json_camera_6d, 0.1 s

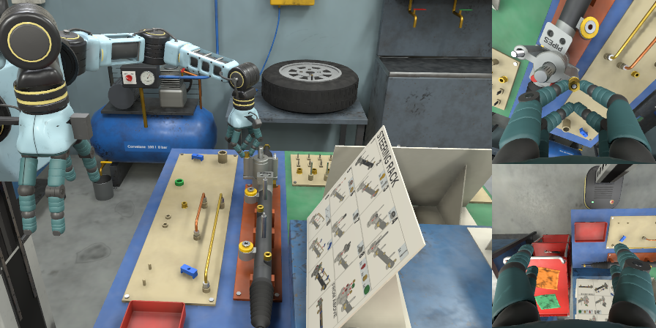R -252 45 647, 0 88 48, 6 -47 88, 112, tips 19 -66 131, 19 66 131, -19 66 131, -19 -66 131. L -7 -42 1364, 0 88 47, -89 21 -40, 10, tips 18 13 131, 19 -13 131, -19 -6 128, -19 6 128. Base. Camera 757, 0 -88 -47
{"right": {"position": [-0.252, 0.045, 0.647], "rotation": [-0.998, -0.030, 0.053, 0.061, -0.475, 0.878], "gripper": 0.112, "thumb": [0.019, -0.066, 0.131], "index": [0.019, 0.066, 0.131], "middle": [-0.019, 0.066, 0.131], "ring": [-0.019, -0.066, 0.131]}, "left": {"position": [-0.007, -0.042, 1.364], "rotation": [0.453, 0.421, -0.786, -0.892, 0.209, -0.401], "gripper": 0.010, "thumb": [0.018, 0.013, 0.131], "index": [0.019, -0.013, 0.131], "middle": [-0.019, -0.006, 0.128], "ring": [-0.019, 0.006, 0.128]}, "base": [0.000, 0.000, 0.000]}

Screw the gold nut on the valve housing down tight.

{"right": {"position": [-0.252, 0.045, 0.647], "rotation": [-0.998, -0.030, 0.054, 0.061, -0.474, 0.878], "gripper": 0.112, "thumb": [0.019, -0.066, 0.131], "index": [0.019, 0.066, 0.131], "middle": [-0.019, 0.066, 0.131], "ring": [-0.019, -0.066, 0.131]}, "left": {"position": [-0.013, -0.041, 1.359], "rotation": [0.799, 0.284, -0.530, -0.601, 0.373, -0.707], "gripper": 0.016, "thumb": [0.018, 0.017, 0.131], "index": [0.019, -0.017, 0.131], "middle": [-0.019, -0.010, 0.128], "ring": [-0.019, 0.010, 0.128]}, "base": [0.000, 0.000, 0.000]}
